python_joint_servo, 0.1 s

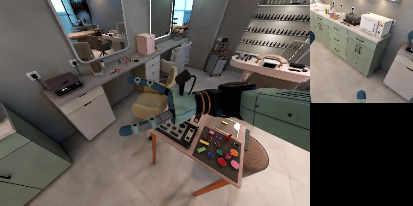R joints -21 -11 123 82 86 -7, 205 340 492, -35 93 -12, 89 29 -36, 142, tips 0 -82 147, 71 41 147, -71 41 147. Torso joints 286. Base. Camera 50 235 689, 69 22 -69, 31 -95 0
arm.servo_j([-0.361, -0.184, 2.144, 1.426, 1.497, -0.129])
arm.gripper.move(0.142)
arm.move_thumb(0.000, -0.082, 0.147)
arm.move_index(0.071, 0.041, 0.147)
arm.move_middle(-0.071, 0.041, 0.147)
torso.move(0.286)
base.move(0.000, 0.000, 0.000)

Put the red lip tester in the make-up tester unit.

arm.servo_j([-0.331, -0.192, 2.140, 1.391, 1.498, -0.101])
arm.gripper.move(0.138)
arm.move_thumb(0.000, -0.073, 0.147)
arm.move_index(0.063, 0.036, 0.147)
arm.move_middle(-0.063, 0.036, 0.147)
